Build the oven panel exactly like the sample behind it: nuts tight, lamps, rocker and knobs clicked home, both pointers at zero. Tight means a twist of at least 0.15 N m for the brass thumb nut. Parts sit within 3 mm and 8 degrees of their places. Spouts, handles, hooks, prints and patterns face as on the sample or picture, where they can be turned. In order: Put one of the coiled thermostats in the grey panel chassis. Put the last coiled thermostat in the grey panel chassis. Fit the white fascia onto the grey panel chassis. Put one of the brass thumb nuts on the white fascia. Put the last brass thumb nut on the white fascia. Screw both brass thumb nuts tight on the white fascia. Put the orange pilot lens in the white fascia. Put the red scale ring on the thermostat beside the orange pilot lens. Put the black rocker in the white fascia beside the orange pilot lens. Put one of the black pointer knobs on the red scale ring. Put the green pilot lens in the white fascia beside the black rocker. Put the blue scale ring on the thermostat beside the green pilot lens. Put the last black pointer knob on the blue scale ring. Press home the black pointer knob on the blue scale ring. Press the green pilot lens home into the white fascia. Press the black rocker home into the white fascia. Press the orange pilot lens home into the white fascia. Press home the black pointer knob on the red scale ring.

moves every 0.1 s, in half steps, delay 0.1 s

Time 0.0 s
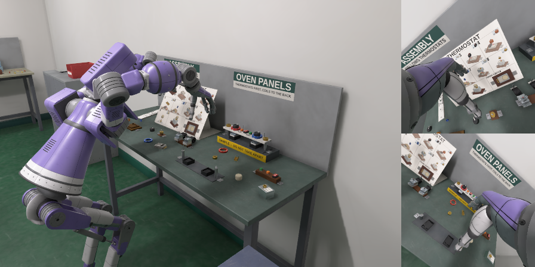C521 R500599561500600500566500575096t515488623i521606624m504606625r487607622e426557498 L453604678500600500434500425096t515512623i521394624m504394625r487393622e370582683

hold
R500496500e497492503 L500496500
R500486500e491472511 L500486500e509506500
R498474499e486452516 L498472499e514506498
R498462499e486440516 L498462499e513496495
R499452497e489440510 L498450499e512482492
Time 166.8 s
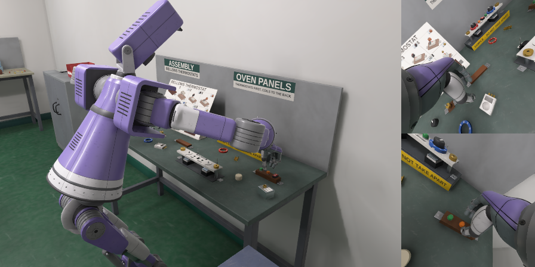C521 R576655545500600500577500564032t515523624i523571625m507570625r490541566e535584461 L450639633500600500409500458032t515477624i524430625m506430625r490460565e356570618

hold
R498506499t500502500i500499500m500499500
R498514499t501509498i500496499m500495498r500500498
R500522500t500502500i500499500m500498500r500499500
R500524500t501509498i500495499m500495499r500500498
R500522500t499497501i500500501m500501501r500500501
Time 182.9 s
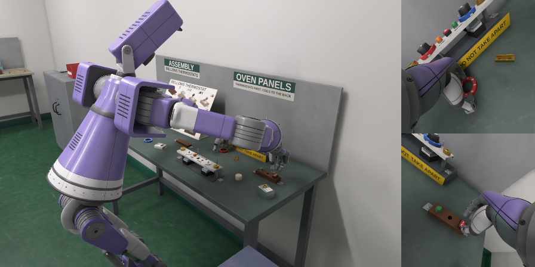C521 R582656538500600501572500569023t515528625i524565626m506566625r490540566e535580457 L531670616500600500409500458028t515483609i516423610m506456571r490460563e440593615

Lt501492498i501508497m500500497
Lm500500497r500499497
hold
L500498500m500500497r500499497
L500492500
L500480500m500500497r500499498
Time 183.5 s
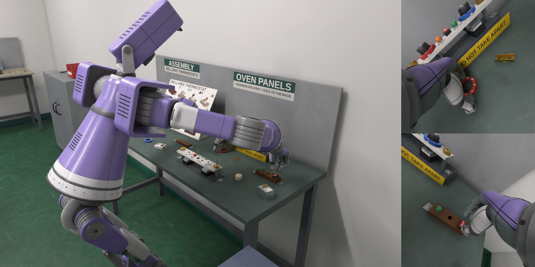C521 R582656538500600500572500569023t515528625i524565626m506566625r490540566e535580458 L531671616500600500409500458028t516483608i516424609m506456566r490458558e440593615

L498466499
L495434497500498500500e488460521
L486408491500494500500m500499499r500499499e482446529
L465406475500486500500e472450531
L442424458499478502500e462464529
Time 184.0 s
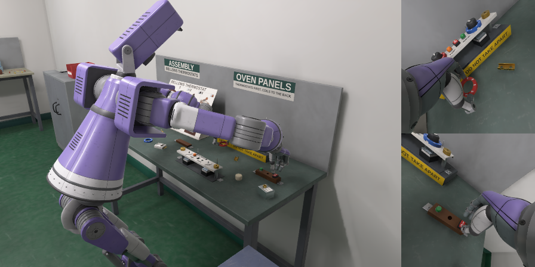C521 R582656538500600501572500569023t515528625i524565626m506566625r490540566e535580457 L530660616500600500410500457028t516483609i516424609m506456563r489457556e437586619

L427452444499470502500e464482521
L413476436500466500500e472498513
L410496432500464500500e479510508
L407500430499462502500e488516503
L410502432499464502500e500520496
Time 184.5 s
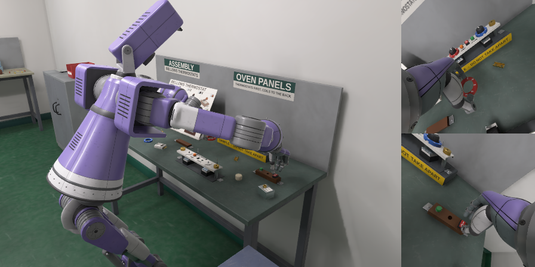C521 R582656538500600500572500569023t515528625i524565626m506566625r490540566e535580458 L511646601501600500424501435028t516483609i516424609m506455563r489457555e428582624

L408504431499462502500e506526492
L413506436499464502500e513532486
L422510440499468502500e516536483
L448520460501480503500
L474528479501490503500
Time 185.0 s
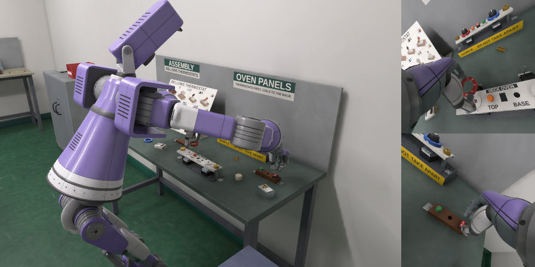C521 R582656538500600500572500569023t515528625i524565626m506566625r490540566e535580457 L490647585501600500448501415028t516483609i516424609m506455563r489457555e429589622

L490526493
L496516498
hold
L503504499
hold
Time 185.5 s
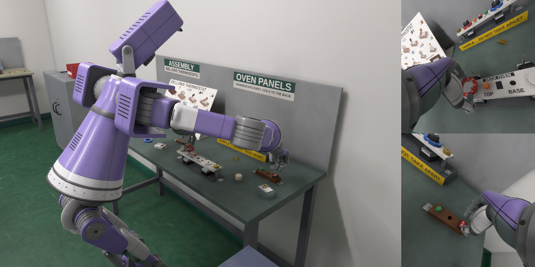C521 R582656538500600501572500569023t515528625i524565626m506566625r490540566e535580457 L486652582500600500451500413028t516483609i516424609m506455563r489457555e430593620

L500502500
hold
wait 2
Rt500495500i500506500m500505500 L500504500499494502500
Rt500494500m500506500 L500510500500490504500
L500514500500492504500
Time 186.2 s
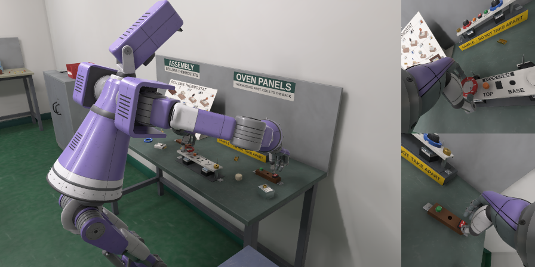C521 R582656538500600500572500569024t515527625i524566626m506566625r490540566e535580457 L486652582500600500452500412028t516483609i516424609m506455563r489457555e430593620

L500516500499496502500
L500514500
L500512500
L500510500
L500508500
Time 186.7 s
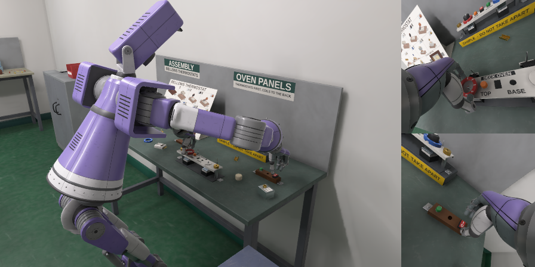C521 R582656538500600500572500569034t515522625i524571626m506572625r490540566e535580457 L486656582498600500456499410028t516483609i516424609m506455563r489457555e431595619

hold
L500502500
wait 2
R498506499500504500500 L500500500t501496499i501504499
R498512499500508500500 L500498500t500499500i500500501
R497520501500508500500e502502510 L500494500t500501502i500499502
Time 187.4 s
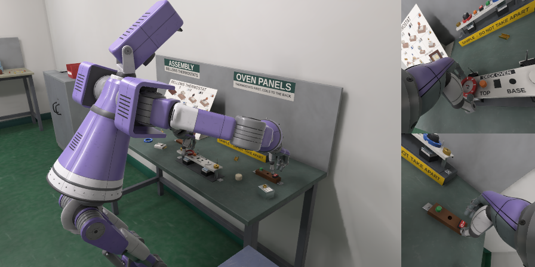C521 R582656538500600501573500568034t515522625i524571626m506572625r490540566e535581457 L486657582498600500456499410029t516483609i516424609m506455563r489457555e431596619

R500524500e503504512 L500490500t499501502i499499503
R500520500500502500500 L500490500t499502504i500499504
R498516499 L500492500t499502505i500498505
R500506500 L500494500t500503506i500497505
Lt500503504i500496504m500501505r500502504
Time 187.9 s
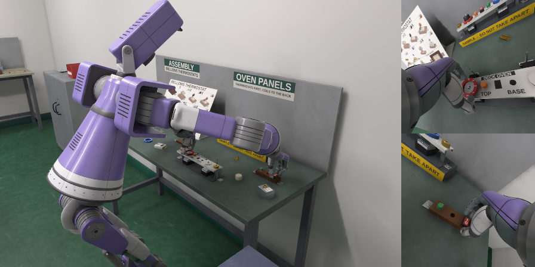C521 R582661538500600500576500565034t515522625i524571626m506572625r490540566e535582459 L486655582498600500456499410033t515486613i516421614m506455563r489457555e431595619

Lt500503502m500502507r500501505
Lt500503500i500497500m500502508r500501505
Lm500500506r500501506
Lm500499504
Rt500504500i500496500m500497500 Lt500501500m500499503r500501504
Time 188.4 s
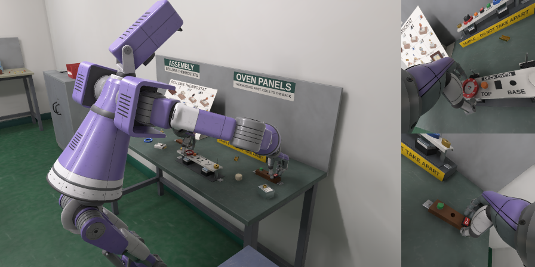C521 R582661538500600500576500565034t515522625i524571626m506572625r490540566e535582459 L486655582498600500456499410039t515490617i515416618m506457571r490458561e431595619

Rt500510500i500493500m500492500 Lr500501503
Rt500509500m500489500
Ri500493500m500495500
Rt500501499i499497499m500500499
R500502500t500507498i499496499m500498499r500500499
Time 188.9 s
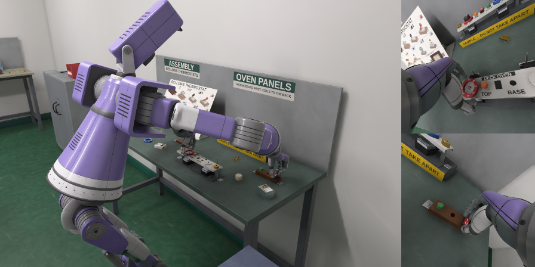C521 R582661538500600501576500565022t515528625i524565626m506564626r490540566e535582459 L486655582498600500456499410040t515491617i515415617m506456574r490460566e431595619

Rt501513496i499494498m500495498r500500497
Rt501516496i499493498m499494498
R500498500t502515496r500500497 L500498500
R500492500i499492498m499493498r500500497 L500494500
R500480500m500493497 L498486504
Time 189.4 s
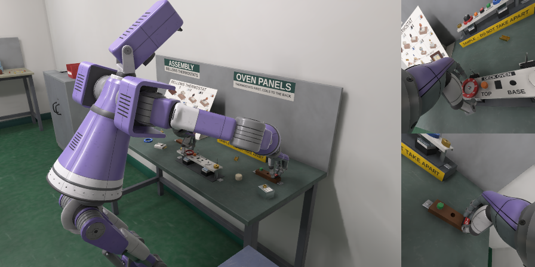C521 R582661538500600500576500565020t515530624i524564626m506565625r490540563e535582459 L486655582498600500456499410040t515491617i515415617m506456574r490460566e431595619

R497456501r500500497 L492470518e489476515
R489434506 L481458535e470464528
R465426515r500501497 L466464564500498500500e436462539
R438430524 L453480588e406464542
R416454534 L445492600500496500500e388466538
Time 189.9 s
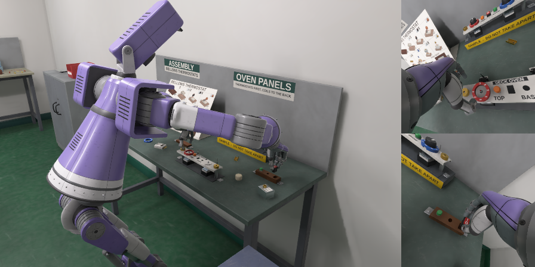C521 R579649539500600501576500565020t515530624i524564626m506564625r490541559e535578456 L482647589498600500456499410040t515491617i515415617m506456574r490460566e424589624

R404478535m500494498r500501498 L444498602e384468528
R398492539 L446500603501496498500e383468519
R398498539 L446502603
R400500540 L445500600500498500500
R398502539499500502500 L445498600500498500500
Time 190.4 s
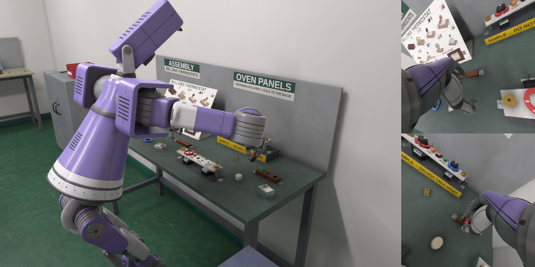C521 R555643548500600501576499565020t515530624i524564626m507564625r490542556e535577457 L468647615499600500459499409040t515491617i515415617m506456574r490460566e395581630

R396502540e511514553 L446500603501496498500
R396500540e510514564 L446500603501496498500
R397500541e507518571 L445500605
R398500539500502500500e503522579 L446498603500498500500
R398500539 L446500603500496500500
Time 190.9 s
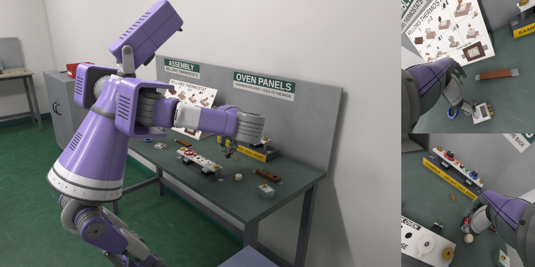C521 R529643557500600500576500565020t515530624i524564626m507564625r490542556e537581471 L454647640499600500461499408040t515491617i515415617m506456574r490460566e372575626

R398502539 L444502602
R404500537 L444500602501496498500
R412500532e482524586 L444500602
R435500525e484512568 L447498601503496499500
R457502517 L447500601
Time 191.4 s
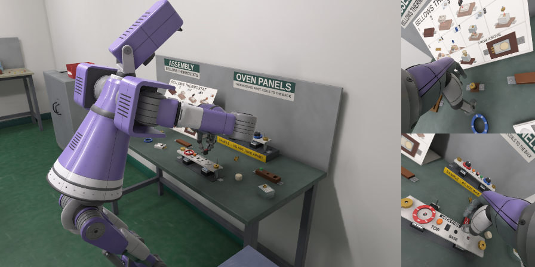C521 R504643566500600501577500564020t515530624i524564626m507564625r490542556e535588493 L439647666500600499463499407040t515491617i515415617m506456574r490460566e362572622

R479502508 L449500596
R490500502 L453500588500498500500
R496500500 L464498569
R499502502 L475500546501498498500
L486500525
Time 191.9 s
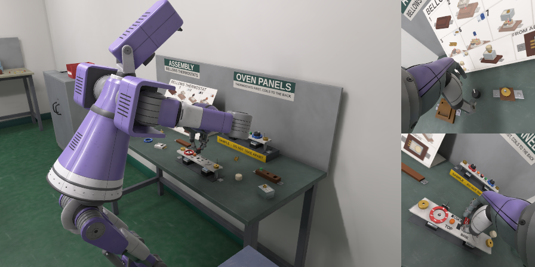C521 R497643568500600500577500564020t515530624i524564626m507564625r490542556e533589499 L426646689500600499465499406040t515491617i515415617m506456574r490460566e363572622

L492500512
L498500504
hold
hold
R501510498499500497500
R501518498497500497500
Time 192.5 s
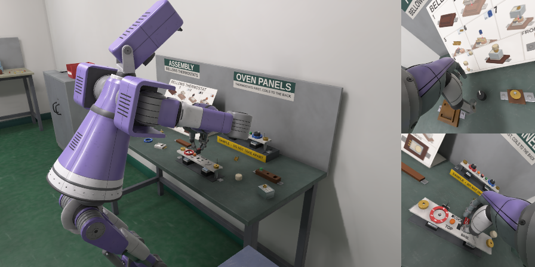C521 R497643568500600500577500564020t515530624i524564626m507564625r490542556e533590499 L424646693501600500466500406040t515491617i515415617m506456574r490460566e363573622

R498524499497500497500
R500520500
R500516500
R500512500
R500512500
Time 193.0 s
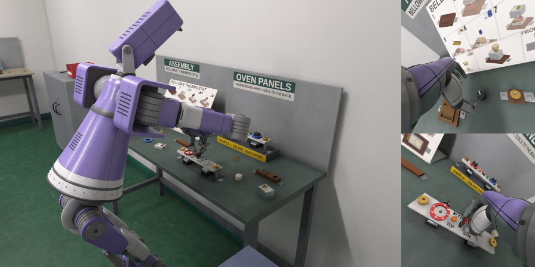C521 R498648568502600499577499564020t515530624i524564626m507564625r490542556e532592500 L425647693500600500466500406040t515491617i515415617m506456574r490460566e363573622

R500512500
hold
hold
R500500500
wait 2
R500504500
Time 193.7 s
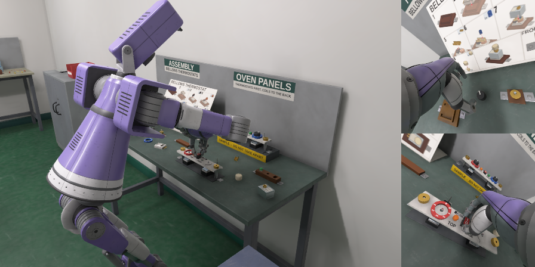C521 R498650568502600499577499564020t515530624i524564626m507564625r490542556e531593500 L424647693500600500466500406040t515491617i515415617m506456574r490460566e363573622

R500508500
R500510500
R500510500
R500510500
hold
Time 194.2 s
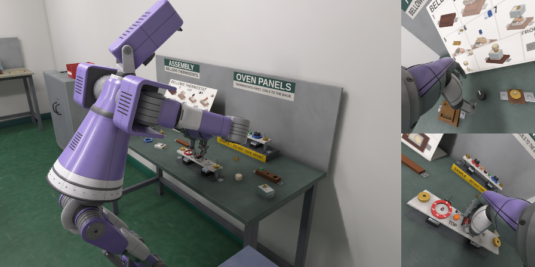C521 R498652568502600499577499564020t515530624i524564626m507564625r490542556e531594500 L424647693500600500466500406040t515491617i515415617m506456574r490460566e363573622

R500504500
Re501494503
hold
R500500500
hold
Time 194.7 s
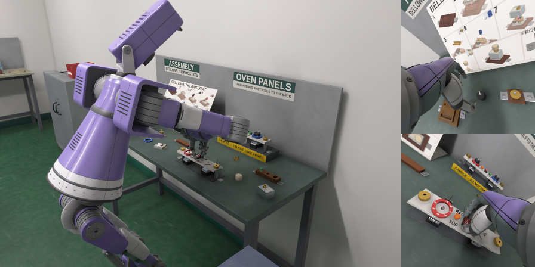C521 R498653568502600499577499564020t515530624i524564626m507564625r490542556e531594500 L424646693501600500466500406040t515491617i515415617m506456574r490460566e363572622

Lt500502502i500497503m500500504
Lt501508506i503490507m499495523
Lt499515507i504485507m499472544
Lt499517505i507484504m500449545
Lt501513501i506492501m501445527
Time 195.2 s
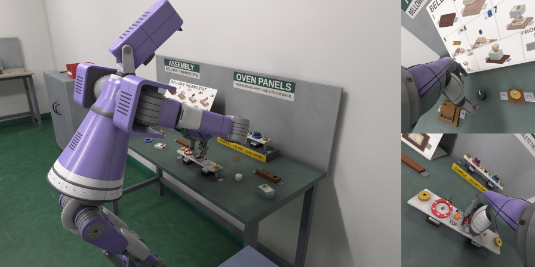C521 R498653568502600499577499564020t515530624i524564626m507564625r490542556e531594500 L424647693500600500466500406065t515503623i518402625m505444609r490460566e363573622

Lt500507499i504495499m501461508
Lm501482500
hold
Rt501511497i499494498m499495498r500501500
Rt500504499i500498499m500498499
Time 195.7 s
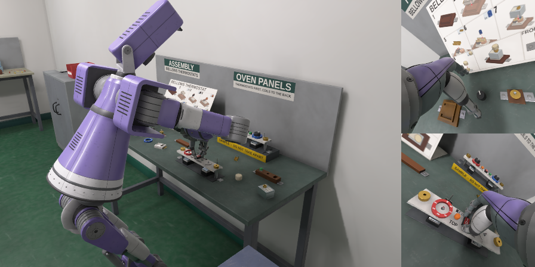C521 R498653568502600499577499564020t515530624i524564626m507564625r490542556e531594500 L424647693500600500466500406096t515512623i523398626m506394625r490460566e363573622

Rt500499500i500501500m500501500r500499500
Rt500499500i500501500r500499500
Rt500498500i500502500m500502500
Rt500498500i500503500m500503500
Rt500496500i500504500m500504500
Ri500504500m500502500r500500502
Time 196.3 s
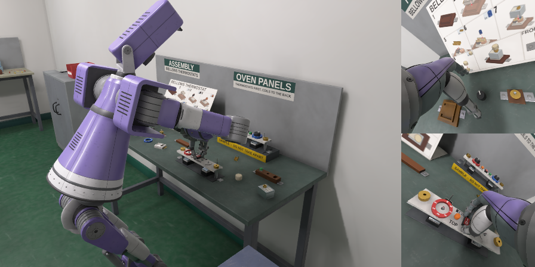C521 R498653568502600499577499564025t515527624i524567626m507567625r490542556e531594500 L424647693500600500466500406096t515513623i523398626m506394625r490460566e363573622

Rt500498500m500501500r500499505
Ri499500500r500499507
Rr500498506
Rr500499505
hold
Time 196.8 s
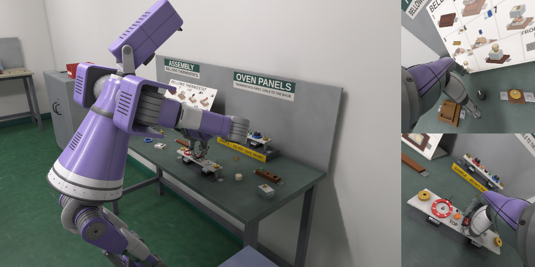C521 R498653568502600499577499564031t515524624i524570626m507569625r490540563e531594500 L424647693500600500466500406096t515513623i523398626m506394625r490460566e363573622

hold
R500492500 L500520500t500495502i501503500m500506500
R505482498r500500501 L500540500t500489502i501509500m500511500
R529474494 L500554500t500489501m500512500e520508509
R559470487 L500554500t500488500m500512500
